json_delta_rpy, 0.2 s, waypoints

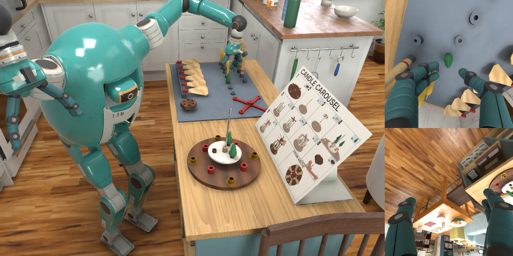R 334 -387 339, 34 0 -94, 0 100 0, 126, tips 0 -75 146, 12 74 147, -12 74 147. L 271 581 92, -14 4 -99, -31 -95 1, 37, tips 0 28 145, 12 -27 147, -12 -26 147. Base. Camera 901 -633 728, -46 66 -60, 82 58 1

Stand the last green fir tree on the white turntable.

{"right": {"index": {"index_x": 0.0, "index_y": -0.1, "index_z": 0.0}}, "left": {"position": {"x": -0.5, "y": 0.1, "z": -7.8}, "grip": 0.30, "thumb": {"thumb_x": 0.0, "thumb_y": 0.1, "thumb_z": 0.0}, "index": {"index_x": 0.0, "index_y": -0.1, "index_z": -0.1}, "middle": {"middle_x": 0.0, "middle_y": -0.5, "middle_z": -0.1}}, "base": {"forward": -0.1, "left": 0.0, "turn_left": 0.0}}
